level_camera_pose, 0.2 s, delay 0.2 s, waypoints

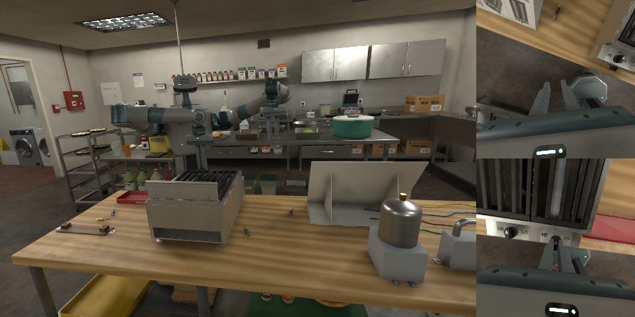R -209 360 1170, 0 100 0, -98 0 19, 11. L 177 245 1241, 0 100 0, -95 0 -30, 29. Base. Camera 553, -2 27 96, 100 6 0
R448590542500600500402500519011 L544561560500600500405500470029 B500500500

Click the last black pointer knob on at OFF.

R448592542500600500402500519000 L544561560500600500404500471029 B500499500
